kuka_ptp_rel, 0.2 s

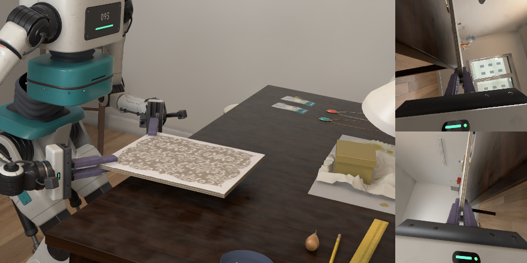R joints -17 40 24 81 -44 82 -9, 402 -362 45, 53 85 2, 3 0 -100, 12. L joints -6 7 -30 109 -100 36 14, 395 -121 45, 41 -91 1, -3 0 100, 12. Torso joints 247. Camera 1155 -1714 676, -35 88 -32, 91 39 10

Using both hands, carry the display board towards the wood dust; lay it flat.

R: PTP_REL {A1 3.70, A2 1.78, A3 -1.41, A4 -8.74, A5 0.08, A6 4.98, A7 -2.13}
R: GRIP(0.0)
L: PTP_REL {A1 3.27, A2 0.52, A3 -6.20, A4 -4.62, A5 2.59, A6 -6.36, A7 -2.06}
L: GRIP(0.0)
SET_torso({t1 -1.5})
